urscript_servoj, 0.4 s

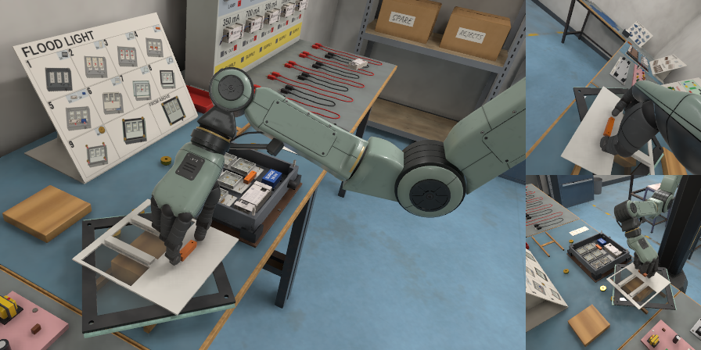R joints -19 26 81 39 -95 -71, 564 311 69, 1 4 -100, -14 99 4, 31, tips 19 21 148, 20 91 150, 8 52 84, -13 48 75. Torso joints 631. Base. Camera 219 690 576, 42 -71 -57, -81 -58 13
servoj([-0.3367, 0.4518, 1.4158, 0.6727, -1.6652, -1.2395])
rq_move(185)
set_thumb([0.019, 0.021, 0.148])
set_index([0.020, 0.091, 0.150])
set_middle([0.008, 0.052, 0.084])
set_ring([-0.013, 0.048, 0.075])
set_torso([0.631])
set_base([0.000, 0.000, 0.0000])

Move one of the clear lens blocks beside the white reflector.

servoj([-0.2634, 0.4795, 1.4540, 0.6966, -1.7513, -1.2420])
rq_move(186)
set_thumb([0.020, 0.021, 0.149])
set_middle([0.007, 0.053, 0.089])
set_ring([-0.013, 0.049, 0.079])
set_base([0.000, 0.000, 0.0005])
